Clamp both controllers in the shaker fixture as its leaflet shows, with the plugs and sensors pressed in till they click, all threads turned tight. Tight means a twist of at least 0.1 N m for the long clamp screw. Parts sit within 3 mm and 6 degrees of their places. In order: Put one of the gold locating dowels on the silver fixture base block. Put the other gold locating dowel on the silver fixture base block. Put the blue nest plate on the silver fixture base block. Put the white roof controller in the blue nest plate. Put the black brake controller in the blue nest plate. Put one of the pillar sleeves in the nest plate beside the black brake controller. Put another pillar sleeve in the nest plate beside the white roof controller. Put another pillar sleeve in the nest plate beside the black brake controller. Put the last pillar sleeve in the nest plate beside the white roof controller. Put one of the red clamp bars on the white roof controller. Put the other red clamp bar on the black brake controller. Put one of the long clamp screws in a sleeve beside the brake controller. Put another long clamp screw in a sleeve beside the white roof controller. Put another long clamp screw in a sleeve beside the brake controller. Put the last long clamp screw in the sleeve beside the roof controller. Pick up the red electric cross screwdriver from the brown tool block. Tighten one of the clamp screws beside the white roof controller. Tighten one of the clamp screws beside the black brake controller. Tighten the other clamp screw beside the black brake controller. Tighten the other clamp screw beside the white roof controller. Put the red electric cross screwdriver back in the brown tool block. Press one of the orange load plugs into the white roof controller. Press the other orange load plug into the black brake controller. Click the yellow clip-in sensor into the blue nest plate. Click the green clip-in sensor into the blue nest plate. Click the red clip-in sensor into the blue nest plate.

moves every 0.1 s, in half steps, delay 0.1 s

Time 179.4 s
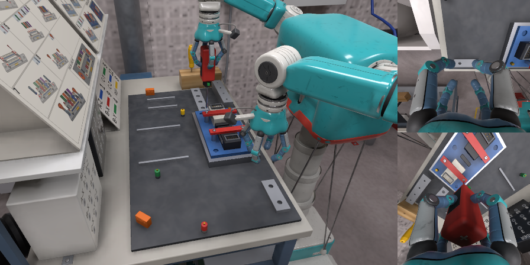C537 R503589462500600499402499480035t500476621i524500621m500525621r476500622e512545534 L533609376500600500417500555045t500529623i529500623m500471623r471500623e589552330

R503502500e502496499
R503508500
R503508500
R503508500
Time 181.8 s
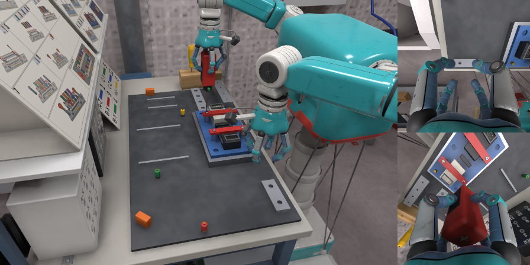C537 R503593462499600499402499480035t500477621i524500621m500525621r476500621e511547535 L533609376500600500417500555045t500529623i529500623m500471623r471500623e589552330

hold
R500518503
R500518503
hold
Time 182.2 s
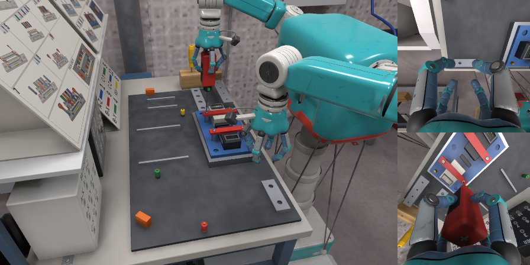C537 R503593462499600499402499480035t500477621i524500621m500525621r476500621e511547535 L533609376500600500417500555045t500529623i529500623m500471623r471500623e589552330

hold
hold
R498516501502502499500
hold
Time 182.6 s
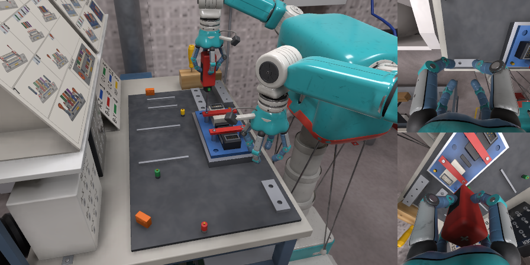C537 R503593462499600499402499478035t500477621i524500621m500525621r476500621e511547535 L533609376500600500417500555045t500529623i529500623m500471623r471500623e589552330

hold
hold
hold
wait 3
R500512503502500499500
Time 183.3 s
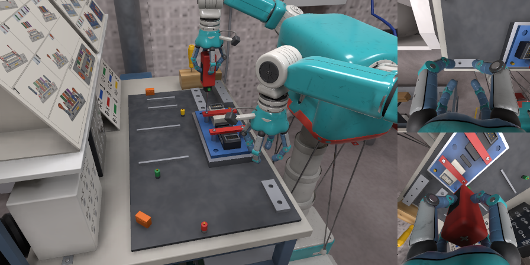C537 R503593462499600499402499478035t500477621i524500621m500525621r476500621e511547534 L533609376500600500417500555045t500529623i529500623m500471623r471500623e589552330

R500506503502494499500
R500500503500492500500
R501496502500492500500
R501494502500494500500
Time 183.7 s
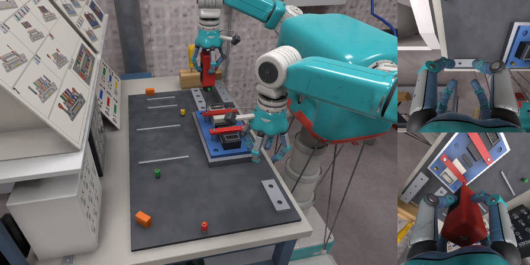C537 R503593462499600500404499472035t500477621i524500621m500525621r476500622e511547535 L533609376500600500417500555045t500529623i529500623m500471623r471500623e589552330

R502494499
hold
hold
R503474508
R504456522
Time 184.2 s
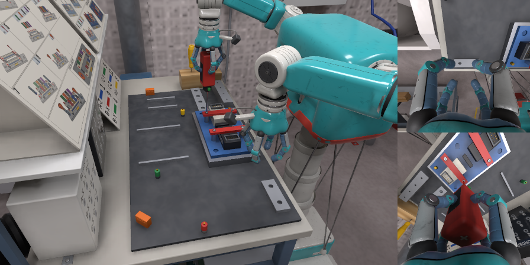C537 R503593462500600500404500471035t500476621i524500621m500525621r476500622e511547534 L533609376500600500417500555045t500529623i529500623m500471623r471500623e589552330

R506466555500502500500
R508490586
R508502603500504500500e515500598
R507504604e521502601
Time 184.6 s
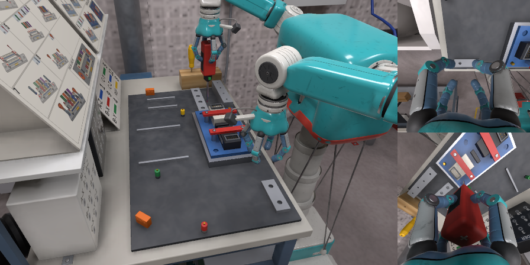C537 R503587471500600500404500472035t500476621i524500621m500525621r476500622e512545545 L533609376500600500417500555045t500529623i529500623m500471623r471500623e589552330

R508504603500504500500e528508599
R508502603e535510596
R508502603502502499500e542510591
R508502603502504499500e549512591
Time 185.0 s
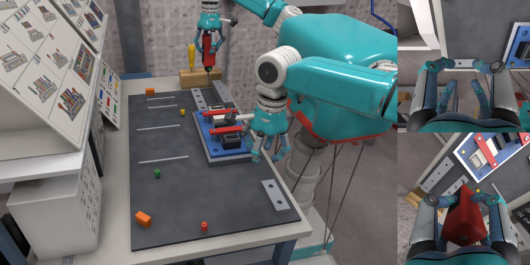C537 R505589497499600499403499474035t500476621i524500621m500525621r476500622e519547568 L533609376500600500417500555045t500529623i529500623m500471623r471500623e589552330

R508504603e556514588
R508504603500502500500e565512582
R507502604500504500500
R508502603
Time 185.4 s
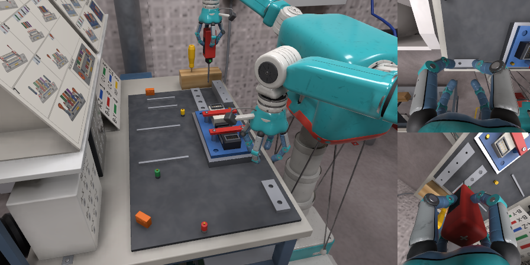C537 R506591520499600500403499476035t500476621i524500621m500525621r476500622e531549587 L533609376500600500417500555045t500529623i529500623m500471623r471500623e589552330

R508504603503504500500
R508502603
R509502600500502500500
R508502593500504500500
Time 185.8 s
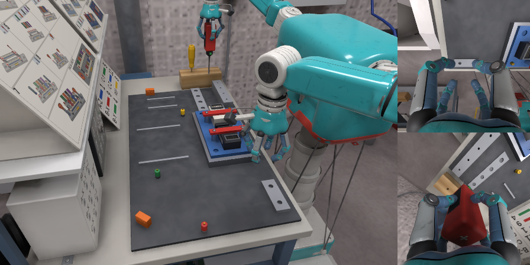C537 R507593540499600500402499479035t500476621i524500621m500525621r476500622e549552601 L533609376500600500417500555045t500529623i529500623m500471623r471500623e589552330

R505502575
R505500554
R503498528
hold
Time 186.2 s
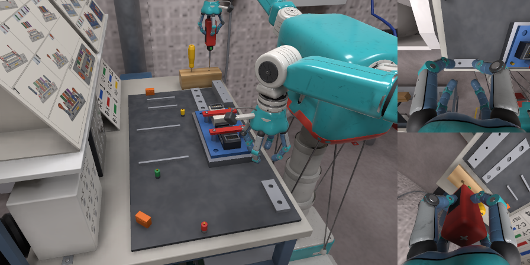C537 R508594560499600500402499481035t500476621i524500621m500525621r476500622e562553607 L533609376500600500417500555045t500529623i529500623m500471623r471500623e589552330

hold
hold
hold
R502498499
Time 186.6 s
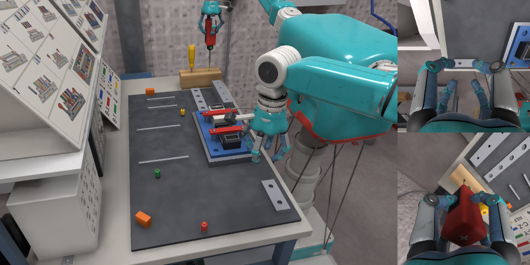C537 R508594561499600500402499481035t500476621i524500621m500525621r476500622e563553607 L533609376500600500417500555045t500529623i529500623m500471623r471500623e589552330

R500504500
R501508502
R501506502
R502506499
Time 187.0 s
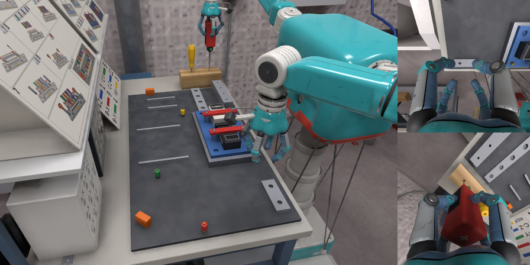C537 R508596561499600500402499481035t500476621i524500621m500525621r476500622e563553608 L533609376500600500417500555045t500529623i529500623m500471623r471500623e589552330

R502508499
R503510500
R503512500
R502520499
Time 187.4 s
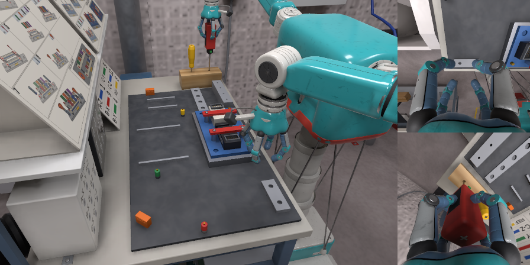C537 R508599561499600500402499481035t500476621i524500621m500525621r476500622e564554608 L533609376500600500417500555045t500529623i529500623m500471623r471500623e589552330

R500528500
R501534502
R503536500
R503532500
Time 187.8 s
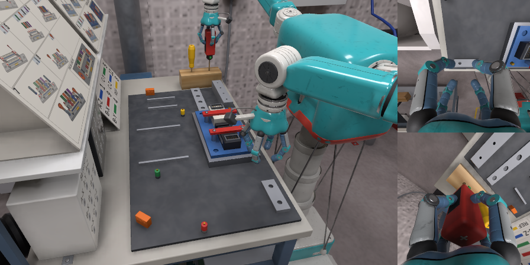C537 R508607561499600500402499481035t500476621i524500621m500525621r476500622e564554608 L533609376500600500417500555045t500529623i529500623m500471623r471500623e589552330

R502524499
R502516499
R502508499
R503502500
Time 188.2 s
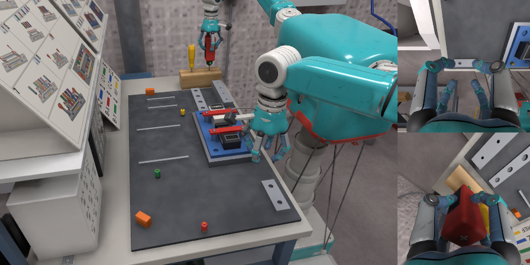C537 R508612561499600500402499481035t500476621i524500621m500525621r476500622e564555608 L533609376500600500417500555045t500529623i529500623m500471623r471500623e589552330

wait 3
R502496499t500517492i474500487m500474487r526500487
Rt500500499i499500500m500499500r501500500
Rt500499500i501500500m500501500r499500500
Rt500498500i502500500m500502500r498500500
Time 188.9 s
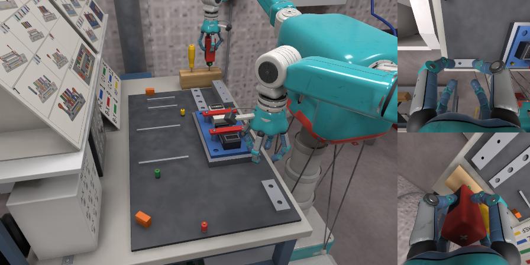C537 R508613561499600500402499481037t500475622i525500622m500525622r475500622e564555608 L533609376500600500417500555045t500529623i529500623m500471623r471500623e589552330

Rt500497500i502500500m500503500r498500500
Rt500495500i505500500m500505500r495500500
R501498502t500494501i506500500m500505500r494500500
hold
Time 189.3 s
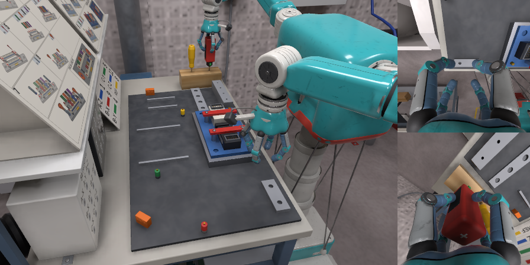C537 R508613561499600500402499481044t500471622i528500622m500529622r472500623e564555608 L533609376500600500417500555045t500529623i529500623m500471623r471500623e589552330

hold
Ri502500501m500501501
Rm500501501
R502496499
R502482499
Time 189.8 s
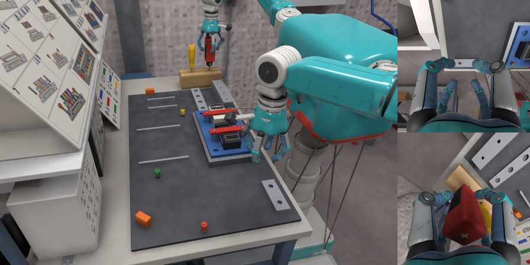C537 R508613561499600500402499481053t500467623i534500623m500533623r467500623e564555608 L533609376500600500417500555045t500529623i529500623m500471623r471500623e589552330

R500458500
R501434502
R501414502t500499501
R492412496499506498500
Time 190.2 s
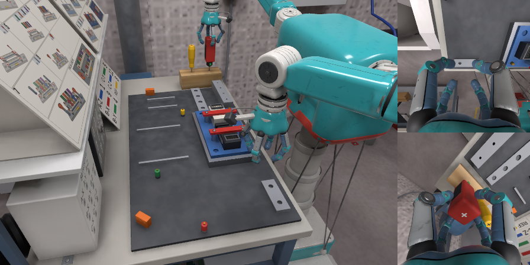C537 R508602561499600500402499481053t500467623i534500623m500534623r467500623e564554608 L533609376500600500417500555045t500529623i529500623m500471623r471500623e589552330

R473424487499516498500
R452456478500532500500e443490477
R433496470500550500500e433496472
R423522462501560502500e425502465
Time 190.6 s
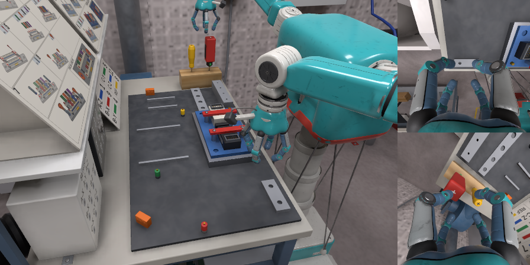C537 R500589557499600499400499499054t500466624i534500623m500534623r467500623e556553605 L533609376500600500417500555045t500529623i529500623m500471623r471500623e589552330

R417536461500560500500e424508461
R417534461500560500500e427512457
R417534461501562502500
R417536461501562502500
